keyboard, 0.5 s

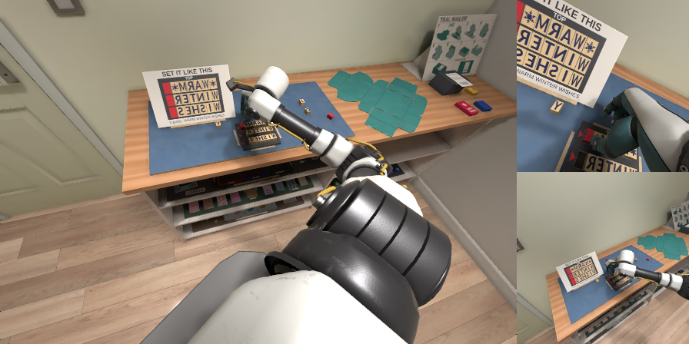R -17 503 580, -21 98 -4, -20 0 98, 19, tips 15 23 124, 15 71 125, 6 44 73, -10 40 66, -22 40 59. Base. Head -47 52. Camera 567, 6 83 56, 100 -7 0

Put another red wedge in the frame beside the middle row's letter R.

> d17 r2 w87 i1 e36 j5 middle 0 0 1 little 1 -1 1
